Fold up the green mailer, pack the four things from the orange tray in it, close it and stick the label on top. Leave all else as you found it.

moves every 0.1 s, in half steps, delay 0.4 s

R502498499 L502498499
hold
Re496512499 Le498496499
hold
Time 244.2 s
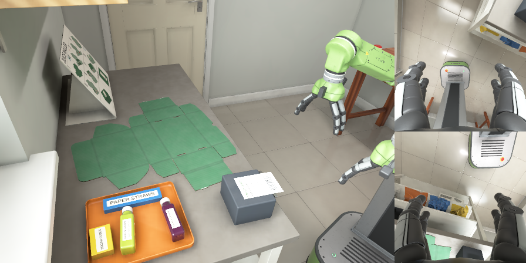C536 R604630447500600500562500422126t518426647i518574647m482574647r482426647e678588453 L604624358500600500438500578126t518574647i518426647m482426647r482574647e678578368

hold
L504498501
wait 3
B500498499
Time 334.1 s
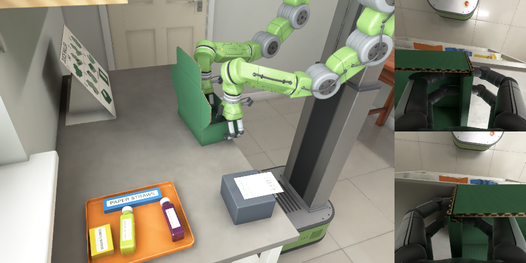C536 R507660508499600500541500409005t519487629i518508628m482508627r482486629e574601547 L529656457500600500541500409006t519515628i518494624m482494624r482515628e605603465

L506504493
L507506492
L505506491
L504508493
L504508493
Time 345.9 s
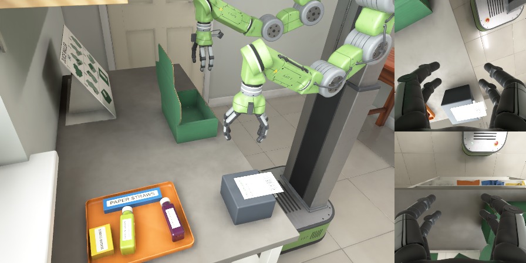C536 R508624550499600499533499406082t519447647i518545647m482546647r482454647e579587559 L538631423499600500600501500082t519552647i518455647m482455647r482546647e602596455

Rt500510500i500490500m500489500r500512500 L556500437499434498500t500499500i500504500m500504500r500497500
Rt500512500i500495500m500495500r500505500 L531498463498460499500t500491499i500517497m500517497r500483497
Rt500512500i500496500m500496500r500505500 L512498487t500497500i500501500m500501500r500499500
Rt500512500 Lm500497500
Rt500505499i500490498m500490498r500511498 Li500492501
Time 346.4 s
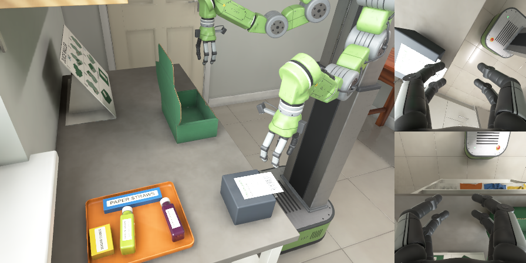C536 R511623557500600500533500406052t519460647i518528647m482529647r482470647e584584561 L558631399500600501565499576060t519539647i518463647m482464647r482537647e610596449

Rt499500500i500499500m500499500r500501500 Lr500504500
Rt500502500i500501500
L502498501 B500501499
B501505495
Rt500501500 B503513489
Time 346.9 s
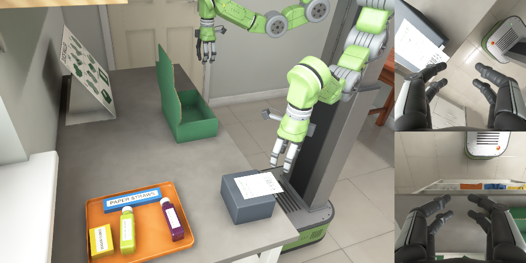C536 R511623557500600500533500406029t519475646i518520646m482520646r482480646e584584561 L561631396500600500555500583054t519535647i518466647m482465646r482535647e611596447

L502500499 B505522482
B508531475
B510538468
B511544463
B513550458
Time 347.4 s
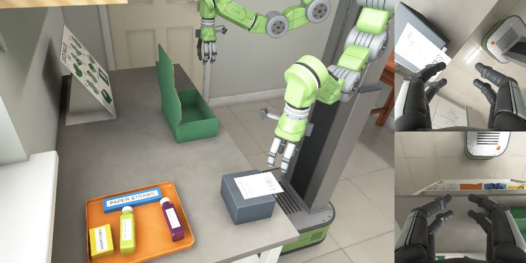C536 R512623557500600500531500405030t519477647i518523646m482523647r482477647e585584560 L558630395500600500557500582055t519536647i518465647m482465646r482536647e610596446

B515555453
B516559449
B516562447
B517563447
B518564446
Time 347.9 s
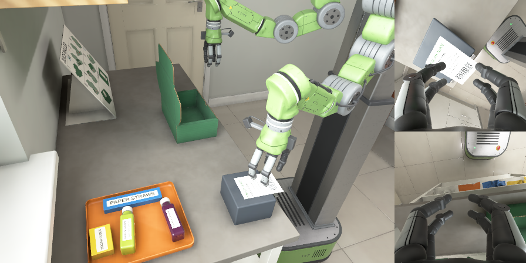C536 R518623549500600500518500402030t519477647i518523646m482523647r482477647e590584544 L543631382500600500567500574055t519536647i518465647m482465646r482536647e602596428

B517563446
B516561448
B516559450
B515554454
B513549458
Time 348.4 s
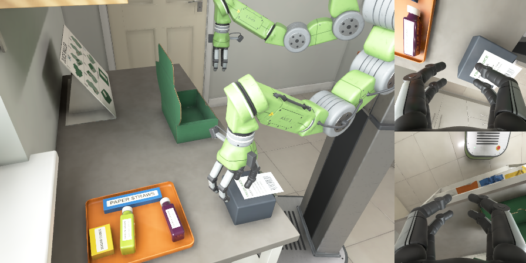C536 R525623537500600500499500400030t519477647i518523646m482523647r482477647e595584519 L518631368500600500581500559055t519536647i518465647m482465646r482536647e584596402

R503500505 B511543463
B509536469
B507529475
B505521482
B503513490
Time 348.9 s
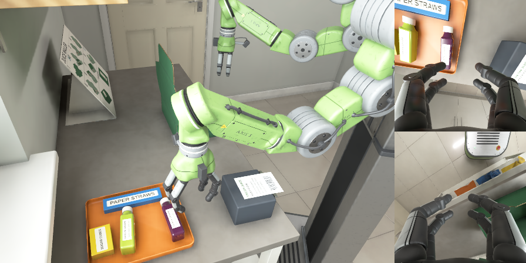C536 R529623525500600500482500402030t519477647i518523646m482523647r482477647e595584495 L493631361500600500589500545055t519536647i518465647m482465646r482536647e564596382

hold
hold
hold
hold
hold
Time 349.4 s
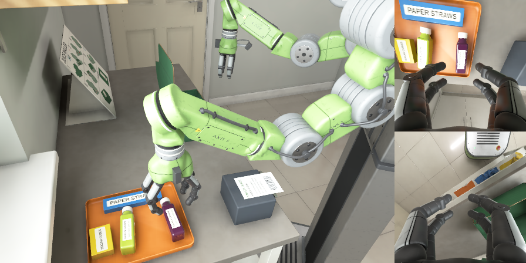C536 R530623520500600500475500403030t519477647i518523646m482523647r482477647e594584484 L483631359500600500592500538055t519536647i518465647m482465646r482536647e554596374

hold
L500516500
L501536502e506518502
L502556507500502500500e513522504
L502570509
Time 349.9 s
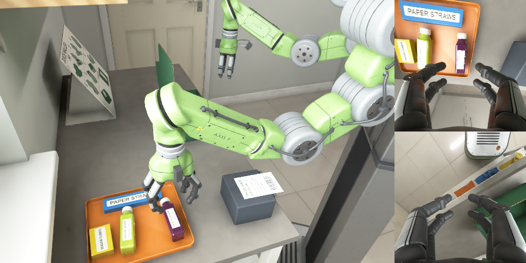C536 R531623521500600500475500403030t519477647i518523646m482523647r482477647e594584484 L483631359500600500592500538055t519536647i518465647m482465646r482536647e553596374

L500568506
L501556504
L501540502
L502524501499502502500
L502510501
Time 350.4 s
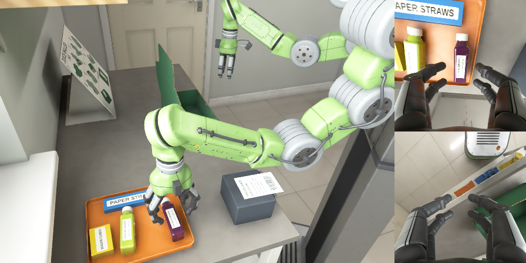C536 R531623521500600500475500403030t519477647i518523646m482523647r482477647e594584484 L483644360501600500593499538055t519536647i518465647m482465646r482536647e555601375

hold
L502498501
hold
L502500499
hold
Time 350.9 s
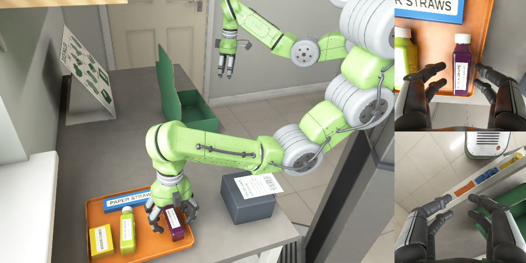C536 R531623521500600500475500403030t519477647i518523646m482523647r482477647e594584484 L483652361500600500593500537055t519536647i518465647m482465646r482536647e557605375

Lt500495500i500505500m500505500r500495500
L502498501
Lt500495500i500505500m500505500r500495500
Lt500494500i500505500m500505500r500495500
Lt500494500i500505500m500505500r500495500
Lt500494500i500505500m500505500r500495500
Lt500494500i500505500m500505500r500495500
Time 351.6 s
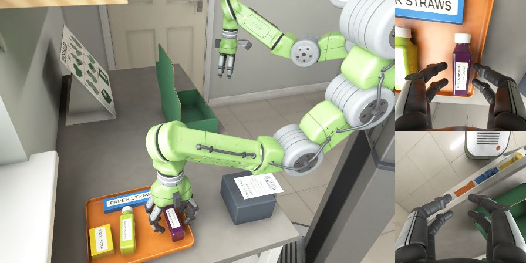C536 R531623521500600500475500403030t519477647i518523646m482523647r482477647e594584484 L483652361500600500593500537048t519532647i518468647m482468647r482532647e557605375

Lt500494500i500505500m500505500r500495500
Lt500494500i500505500m500505500r500495500
Lt500499500i500501500m500501500r500495500
Lt500497499i500502499m500501499r500499499
Lt500493498i500509498m500508498r500493498
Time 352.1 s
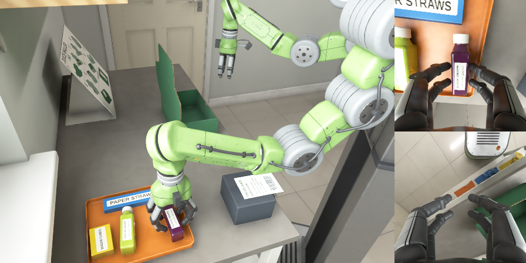C536 R531623521500600500475500403030t519477647i518523646m482523647r482477647e594584484 L483652361500600500593500537033t519523647i518475647m482475647r482525647e557605375

Lt500488496i500516495m500515495r500487495
Lt500486495i500519493m500519494r500483494
Li500518494
Lm500517495r500484495
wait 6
L502490501
L502474501
L502450499
L502420499
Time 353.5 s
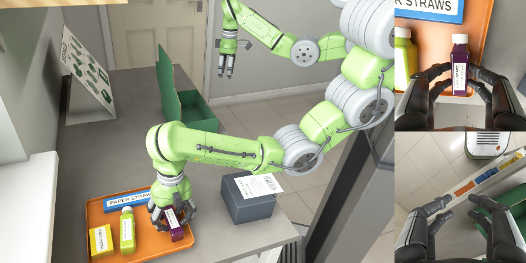C536 R531623521500600500475500403030t519477647i518523646m482523647r482477647e594584484 L483652361500600500593500537029t519521647i518477646m482477646r482522646e557605375

L502410501
L502424501
L502450501
Re498502501 L502476501e498468499
hold
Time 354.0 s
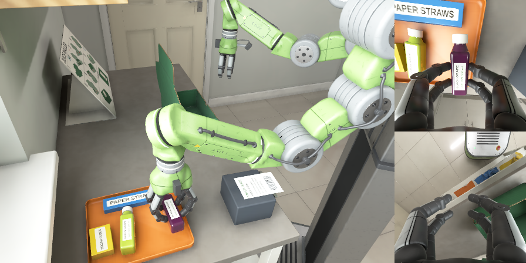C536 R531623521500600500475500403030t519477647i518523646m482523647r482477647e594584484 L483639361499600500593501537029t519521647i518477646m482477646r482522646e555602375

hold
hold
hold
hold
L502498501
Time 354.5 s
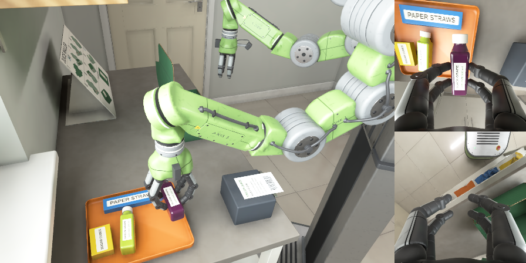C536 R531623521500600500475500403030t519477647i518523646m482523647r482477647e594584484 L483631361500600500593500537029t519521647i518477646m482477646r482522646e554593375

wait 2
L511498526500512500500
L519498556500528500500
L531498588500544500500
L539496611500556500500
L543496623500562500500
L543496625502564499500
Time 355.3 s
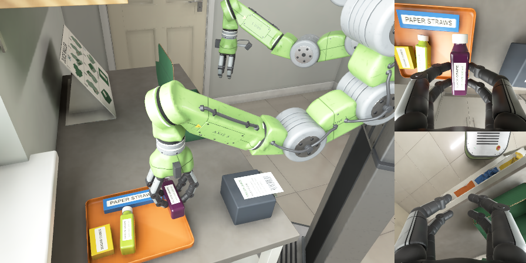C536 R531623521501600500475500403030t519477647i518523646m482523647r482477647e594584484 L484631364500600500595500532029t519521647i518477646m482477646r482522646e555594376

L542498622502564499500
L544498621502564499500
L548498620502564499500
L550498621502564499500
L550500621502562501500
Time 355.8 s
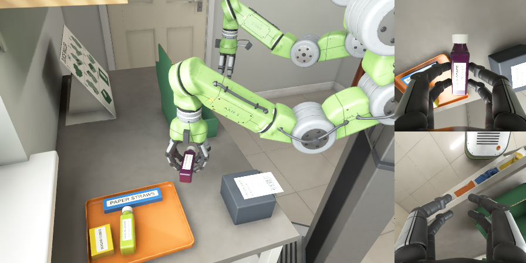C536 R531623521500600500475500403030t519477647i518523646m482523647r482477647e594584484 L494630394500600500598500480029t519521647i518477646m482477646r482522646e565594382

L545498619502560501500
L520498618502550499500
L489498618502536499500
L465498619502526499500
L453496620502522501500
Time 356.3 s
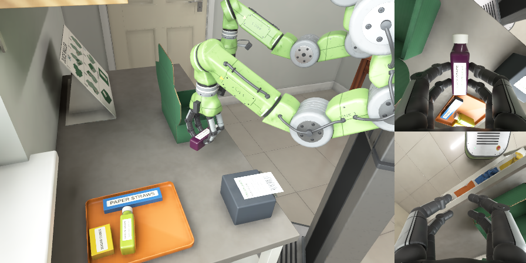C536 R531623521500600500475500403030t519477647i518523646m482523647r482477647e594584484 L506631426500600499571500430029t519521647i518477646m482477646r482522646e568593388

L448496620504520501500
L447496618504518501500
L447494618504518501500
L450496615504518501500
L458510596503516503500
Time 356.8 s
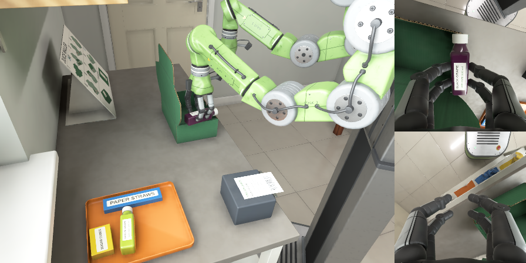C536 R531623521500600500475500403030t519477647i518523646m482523647r482477647e594584484 L500631457501600498547498412029t519521647i518477646m482477646r482522646e555591405

L467530572503512503500
L483556537
L493570510
L499568498
L499552496
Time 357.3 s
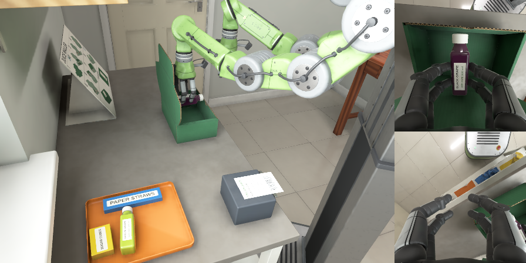C536 R531623521500600500475500403030t519477647i518523646m482523647r482477647e594584484 L487634486501600498533497406029t519521647i518476646m482477646r482522646e539579428

L499536496
L499520498
L499508498
hold
L502498494502500501500
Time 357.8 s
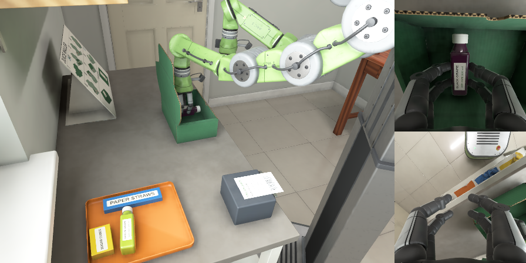C536 R531623521500600500475500403030t519477647i518523646m482523647r482477647e594584484 L486650489501600499531499405029t519521647i518477646m482477646r482522646e536578432

hold
Le494480505
L501496498
hold
Lt500490497i500514496m500513496r500489497
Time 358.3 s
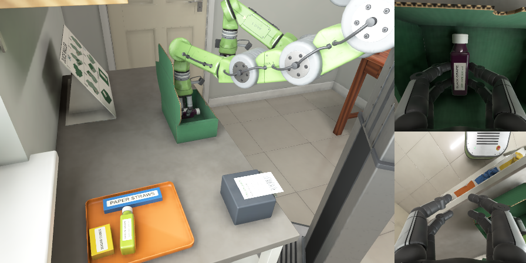C536 R531623521500600500475500403030t519477647i518523646m482523647r482477647e594584484 L486652489500600500531500405029t519521647i518477646m482477646r482522646e536579432

Lt500497499i500505499m500505499r500496499
Lt500501500i500499500m500499500r500501500
Lt500501500i500499500r500501500
Lt500502500i500498500m500498500r500502500
Lt500502500i500498500m500498500r500502500
Lt500507500i500494500m500494500r500505500
Lt500508500i500493500m500493500r500507500
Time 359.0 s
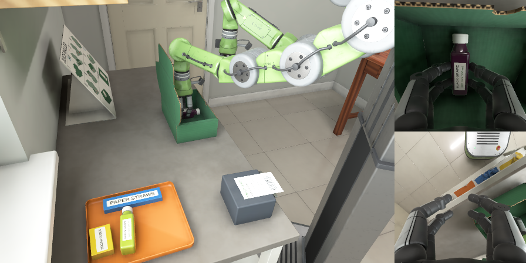C536 R531623521500600500475500403030t519477647i518523646m482523647r482477647e594584484 L486652489500600500531500405032t519523647i518475647m482476647r482523646e536578431

Li500496500m500495500
hold
hold
hold
hold
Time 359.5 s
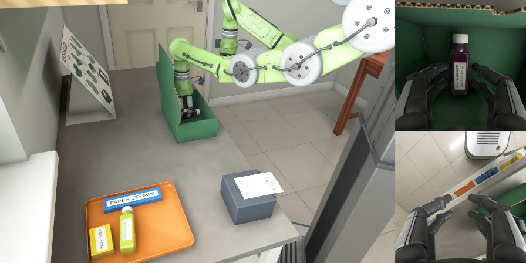C536 R531623521500600500475500403030t519477647i518523646m482523647r482477647e594584484 L486652489500600500531500405046t519530647i518469647m482470647r482529647e536578431

L502490499
L502478499
L501454496
L502432492
L507418481500498500500
L517420463498496499500
L530446432498492499500
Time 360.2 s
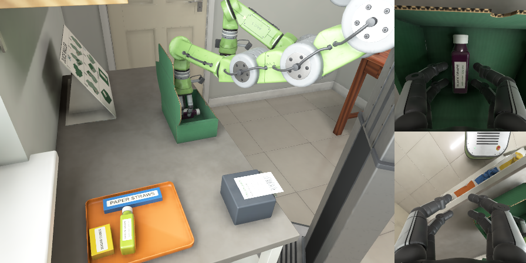C536 R531623521500600500475500403030t519477647i518523646m482523647r482477647e594584484 L486650489500600500531500405048t519532647i518468647m482468647r482531647e537578431

L543474402498488499500
L552494384499486498500
L553496380499486498500
L553498382499486498500
L551500382497486497500
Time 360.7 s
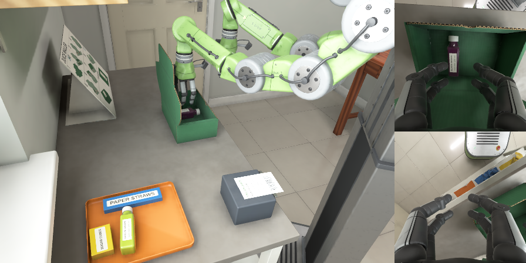C536 R531623521500600500475500403030t519477647i518523646m482523647r482477647e594584484 L489632482499600500534501406048t519532647i518468647m482468647r482531647e541581425

L549500383497486497500
L542500383496484499500
L519500383496476499500
L493500381497468497500
L469500383497460497500
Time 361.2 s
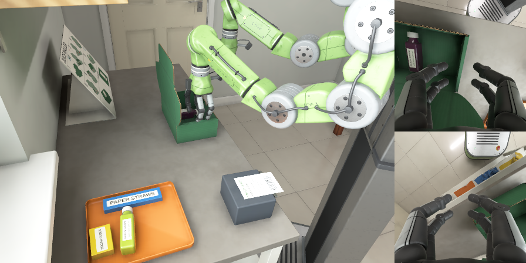C536 R531623521500600500475500403030t519477647i518523646m482523647r482477647e594584484 L502631452500600502546502411048t519532647i518468647m482468647r482531647e557593402

L455502383496456499500
L446504384498454499500
L441504387498454499500
L431506393498454499500
L426510397498454501500
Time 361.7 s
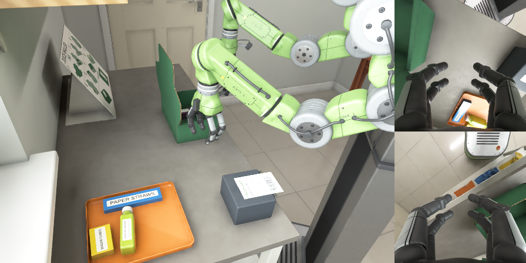C536 R531623521500600500475500403030t519477647i518523646m482523647r482477647e594584484 L504630422500600501566501425048t519532647i518468647m482468647r482531647e568594387

L421512400498454501500
L420512402498454501500
L420512402498454501500
L420510402498454501500
L420510402499454502500
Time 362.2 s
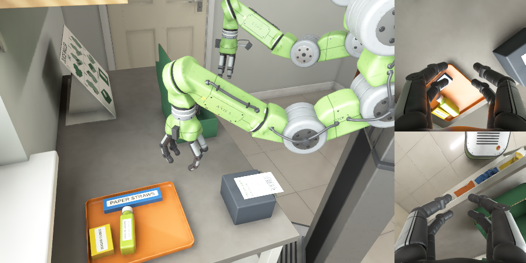C536 R531623521500600500475500403030t519477647i518523646m482523647r482477647e594584484 L487632394501600501591500458048t519532647i518468647m482468647r482531647e559595383

L423508405499456504500
L437506421499464504500
L456504444497474503500
L477502471497484503500
L495498490
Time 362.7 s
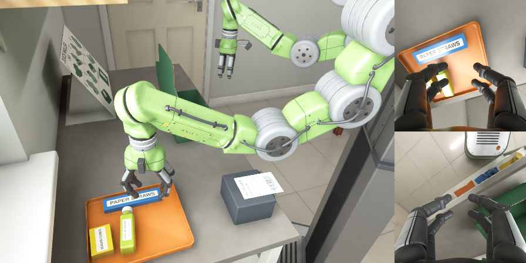C536 R531623521500600500475500403030t519477647i518523646m482523647r482477647e594584484 L466636368502600501600498498048t519532647i518468647m482468647r482531647e539594376

L502498499499500502500
hold
L502498501
L502500501t500498500i500501500m500501500e494510498
L501510498m500502500r500499500e498514499
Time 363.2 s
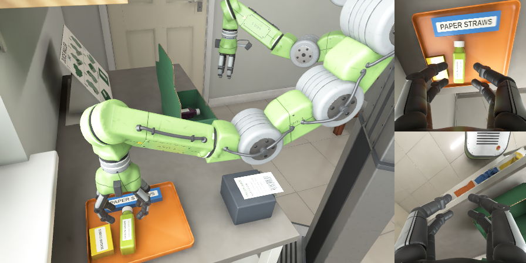C536 R531623521500600500475500403030t519477647i518523646m482523647r482477647e594584484 L456637356501600500598499518048t519532647i518468647m482468647r482531647e530591370

L502524494500498500500e501510498
L500538492m500501500
L503550490r500499500
L504548493
L503538497
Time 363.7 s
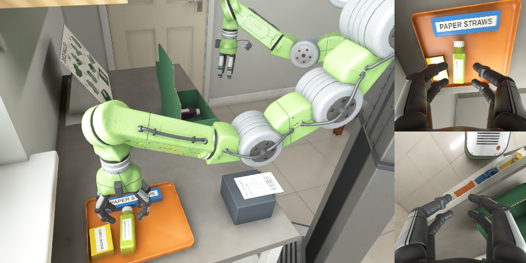C536 R531623521500600500475500403030t519477647i518523646m482523647r482477647e594585484 L456638356500600500598500518046t519531647i518469647m482469647r482531647e530593370

L502526499
L502516499
hold
L502500501
hold
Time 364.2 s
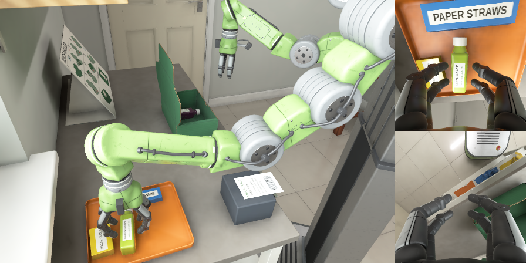C536 R531623521500600500475500403030t519477647i518523646m482523647r482477647e594585484 L456650354501600500598499519045t519530647i518469647m482470647r482530647e530595370

hold
Lt500496500i500503500m500503500r500497500
Lt500494500i500506500m500505500r500495500
Lt500494500m500505500r500495500
Lt500493500i500506500m500505500r500495500
Lt500493500i500506500m500505500r500495500
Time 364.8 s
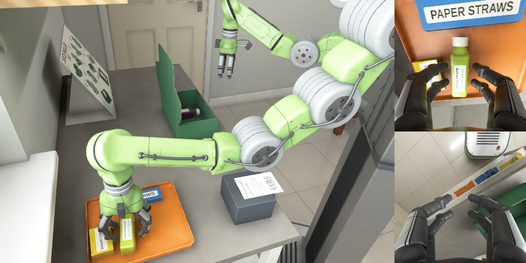C536 R531623521500600500475500403030t519477647i518523646m482523647r482477647e594585484 L456652354500600500598500519045t519530647i518469647m482470647r482530647e531596370

Lt500493500i500502500m500505500r500495500
Lt500499499i500501499m500501500r500495500
L500498500500498500500t500495498i500506498m500505499r500497499
Lt500491496i500514496m500512496r500491497
Lt500486495i500520494m500518494r500485495
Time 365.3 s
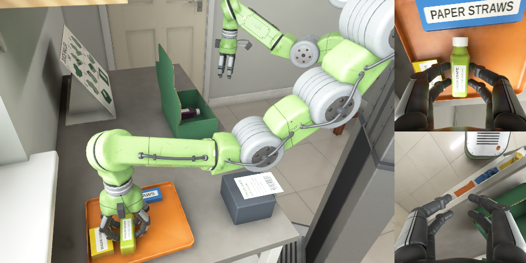C536 R531623521500600500475500403030t519477647i518523646m482523647r482477647e594585484 L456652354500600500598500519031t519522648i518475647m482475647r482524647e531596370

Lt500485495i500520493m500519493r500484494
Lt500486495m500518494r500484494
hold
L502498501i500519494
L500496500
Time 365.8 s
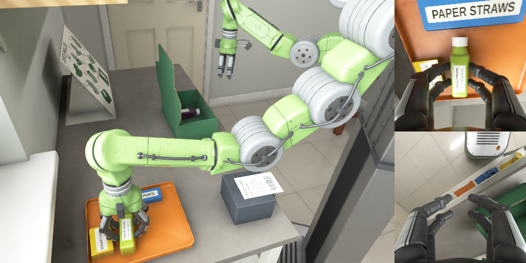C536 R531623521500600500475500403030t519477647i518523646m482523647r482477647e594585484 L455652354500600500598499519029t519521647i518476647m482477647r482522646e530596369

L500482500
L502462501
L502434501
L502412501
L502412501
L502432501
L502462501
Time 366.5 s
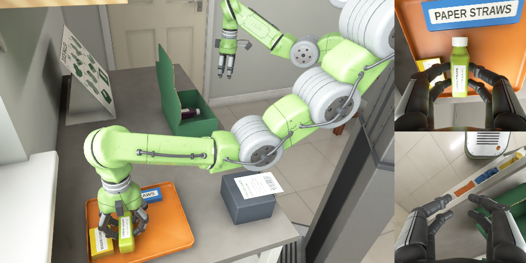C536 R531623521500600500475500403030t519477647i518523646m482523647r482477647e594584484 L455649354500600500598500519029t519521647i518476647m482477646r482522646e530595369

hold
hold
hold
L520498518500510500500
L538496540500520500500
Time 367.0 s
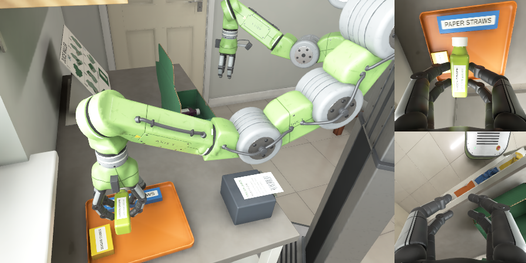C536 R531623521500600500475500403030t519477647i518523646m482523647r482477647e594584484 L455631354500600500598500519029t519521647i518476647m482477646r482522646e528590369

L558496567500532500500
L571496587500540500500
L580498596500546500500
L582498599501548498500
L580500596501546498500
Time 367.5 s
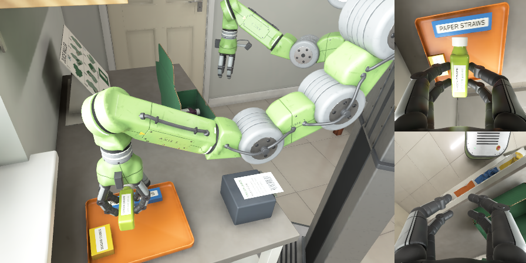C536 R530623521501600500475500403030t519477647i518523646m482523647r482477647e594584484 L458631357500600500599500513029t519521647i518476647m482477646r482522646e531591371

L580500596501546498500
L580500596501546496500
L580498596501548496500
L575498599501546498500
L570498604502546499500
